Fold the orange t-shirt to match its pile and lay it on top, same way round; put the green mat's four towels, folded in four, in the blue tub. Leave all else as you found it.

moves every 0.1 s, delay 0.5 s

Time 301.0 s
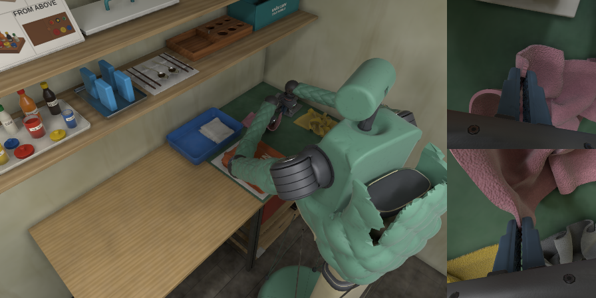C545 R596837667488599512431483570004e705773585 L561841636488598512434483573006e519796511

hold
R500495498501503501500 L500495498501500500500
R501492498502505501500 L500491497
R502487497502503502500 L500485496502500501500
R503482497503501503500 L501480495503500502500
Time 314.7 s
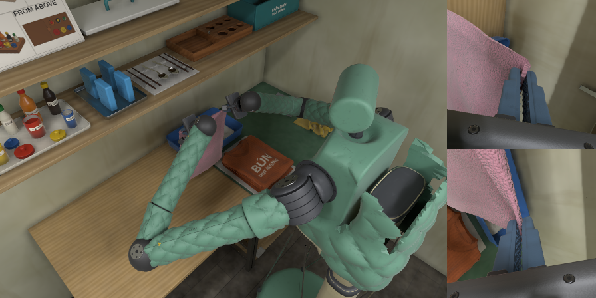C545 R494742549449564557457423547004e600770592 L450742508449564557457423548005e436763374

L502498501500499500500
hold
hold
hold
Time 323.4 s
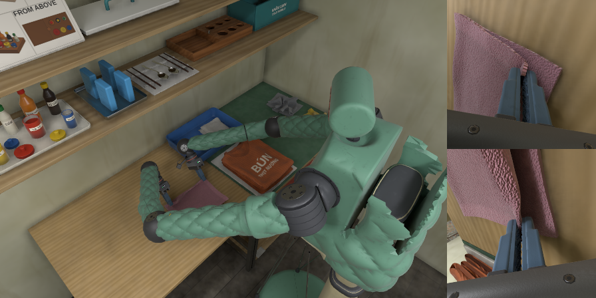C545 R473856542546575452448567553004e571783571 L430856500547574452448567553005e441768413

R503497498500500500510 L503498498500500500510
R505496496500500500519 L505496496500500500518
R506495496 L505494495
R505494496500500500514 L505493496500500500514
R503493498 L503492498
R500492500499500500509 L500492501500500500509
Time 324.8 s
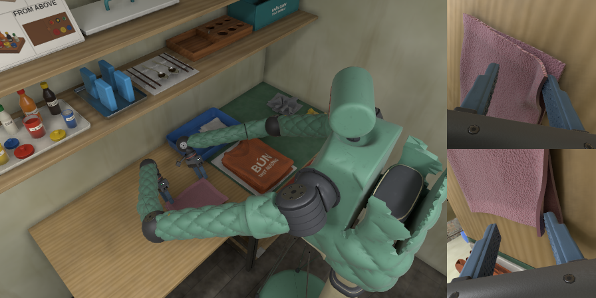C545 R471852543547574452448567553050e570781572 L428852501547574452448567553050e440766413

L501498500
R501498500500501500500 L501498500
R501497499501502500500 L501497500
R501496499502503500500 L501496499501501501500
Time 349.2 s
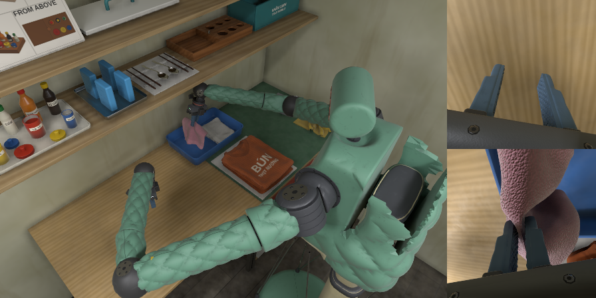C545 R457809604478595479567531568010e595767595 L415819477500600500461500592039e433742352

R506498454503500497500
R506498451503499497500
R506499448502499497500e485506490
R506499446502500497500e483506489
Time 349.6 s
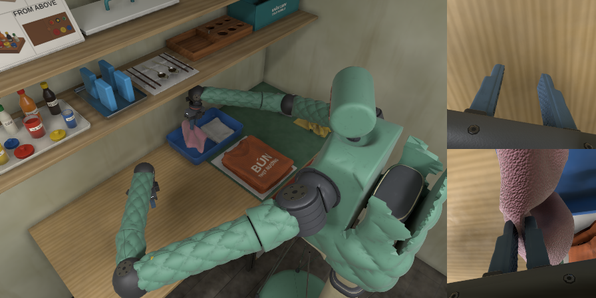C545 R457805588487598487570518570010e591765594 L415819477500600500461500592039e433742352

R506499447503500497500e481507487
R506499448503500497500e480507485
R506499448502500497500
R505498452502500498500
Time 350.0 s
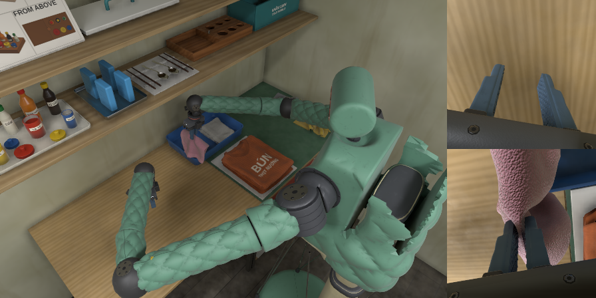C545 R459805570491599491570513571010e589768592 L415819477500600500461500592039e433742352

R505500453
R505502452
R505503450
R505505450
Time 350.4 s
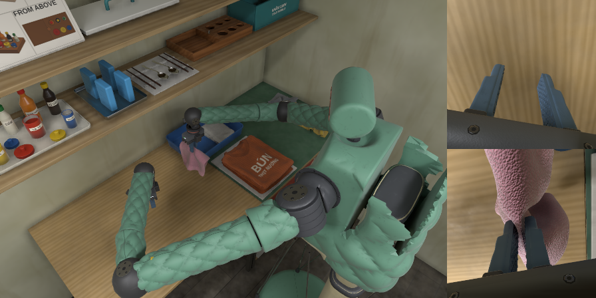C545 R460806547495600495570507571010e584771588 L415819477500600500461500592039e433742353

R505508450e481511479
R505508452e482510479
R504508455e482511478
R504510458e484511478
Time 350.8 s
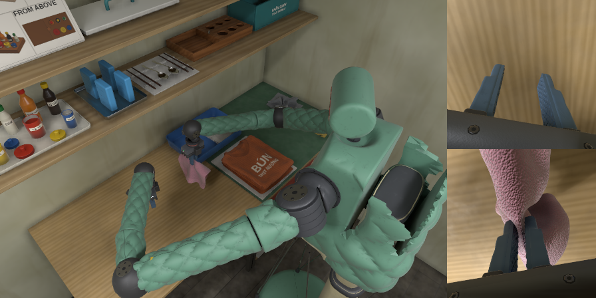C545 R461807523496600496570506571010e576777579 L415819477500600500461500592039e433742353

R503510464
R502509471
R501508477
R501507483499500500500
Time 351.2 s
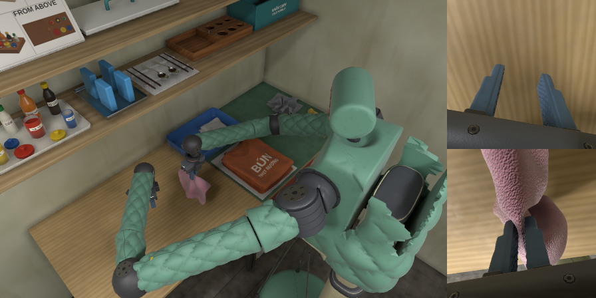C545 R462811502496600496570506571010e569782571 L415819476500600500461500592039e433742353

R501507486499500501500
R501508488
R501507490500500501500
R501506493
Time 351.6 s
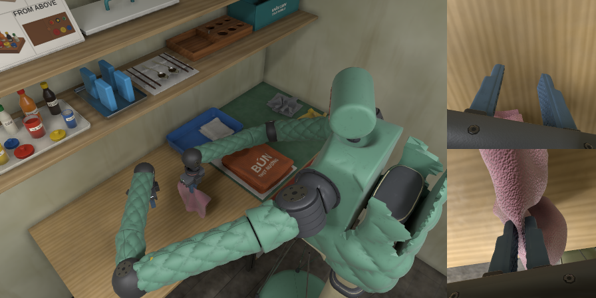C545 R463815489496600496570506571010e565786564 L415819477500600500461500592039e433742353

R501505495499500501500
R501504496
R501503497
R501502498
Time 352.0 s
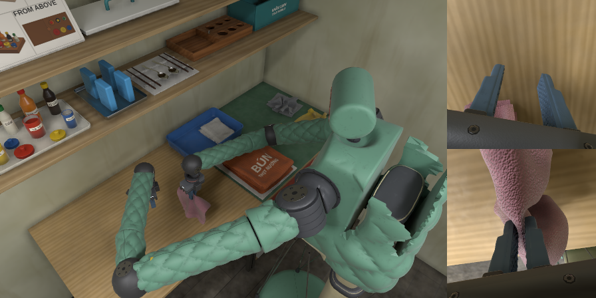C545 R462819484495600495570507571010e565788561 L415819477500600500461500592039e433742353

R501501499
R501500499
hold
R502499500
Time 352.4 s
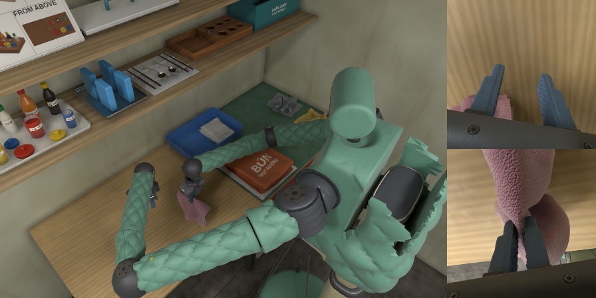C545 R462822482494600494570509571010e565790560 L415819477500600500461500592039e433742353

hold
hold
hold
hold
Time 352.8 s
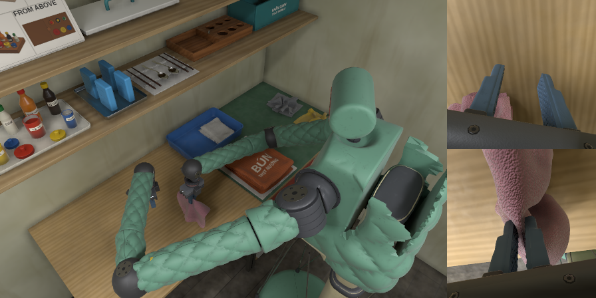C545 R462823481494600494570509571010e565790559 L415819477500600500461500592039e433742353

hold
hold
hold
hold
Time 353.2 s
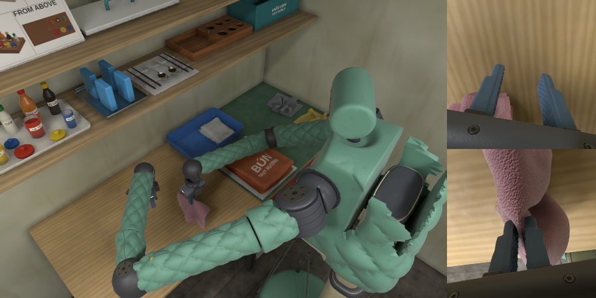C545 R462823481494600494570509571010e565790559 L415819477500600500461500592039e433742353

hold
hold
hold
hold
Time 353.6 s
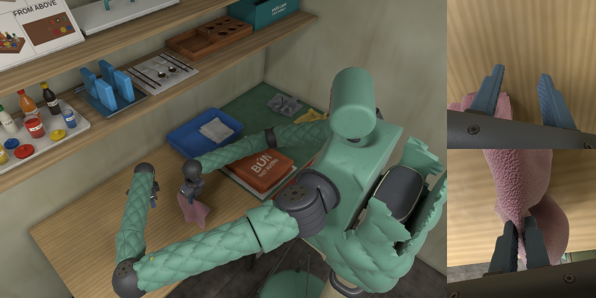C545 R462823481494600494570509571010e565790559 L415819477500600500461500592039e433742353

hold
R501500500
R501501500
R502504500499500501500
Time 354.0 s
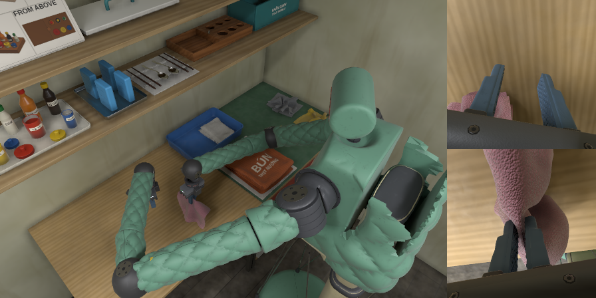C545 R462823481494600494570509571010e565790559 L415819477500600500461500592039e433742353

R503507500
R503510502
R503512503
R505516504499501501500
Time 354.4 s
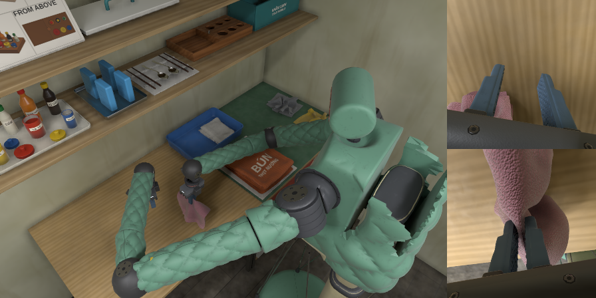C545 R462823481494600494570509571010e565790559 L415819477500600500461500592039e433742353

R508518506498501502500
R512518510498500502500e516506507
R514517514498500502500e519505510
R517518516498500503500e523506511
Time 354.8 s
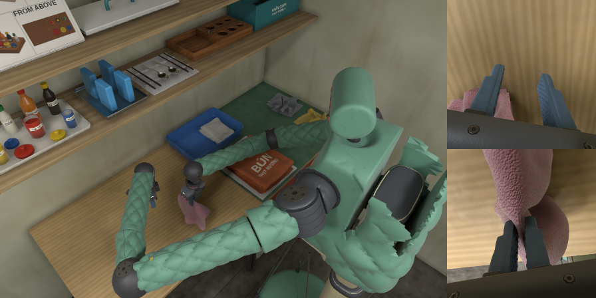C545 R462827482493600493570510571010e567792559 L415819477500600500461500592039e433742353

R518518517497500503500
R519517519497500503500
R520516519497500503500
R521516519497500503500
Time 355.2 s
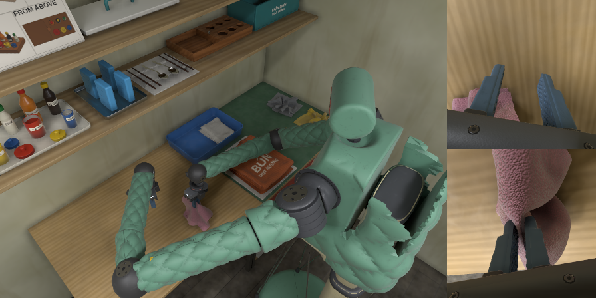C545 R466836486490599490570513570010e576796562 L415819477500600500461500592039e433742353

R520514520497500503500
R520512520496500503500
R520509520496500503500
R520508520497500503500e527498513
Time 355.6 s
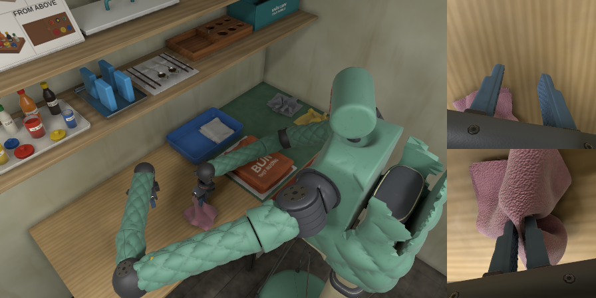C545 R474845493486598487569519569010e589799567 L415819477500600500461500592039e433742353

R520506520497500504500
R520504519496500504500
R520503518496500503500
R518501517497500503500
